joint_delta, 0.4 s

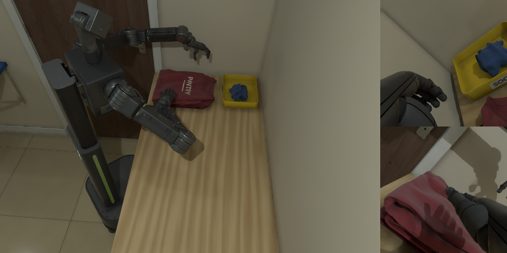R joints 44 55 -89 134 -2 -42 60, 370 -48 74, 23 25 -94, 65 67 34, 25, tips 46 87 63, 22 121 81, 4 129 86, -15 122 82, -33 101 74. L joints 74 20 -69 67 56 -57 20, 690 50 197, 9 -4 -99, -89 44 -10, 61, tips 13 -2 104, 18 -76 106, 3 -76 105, -11 -77 103, -23 -78 91. Torso joints 747. Base. Camera -215 -1098 1265, 38 53 -76, 82 -58 1

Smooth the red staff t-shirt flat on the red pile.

R496518497511496506494499t500501499i500499500m500500500r500500500l500502497 L500500500501500500500501t500499500i500500500m500500500r500501500l500500500 B500500500
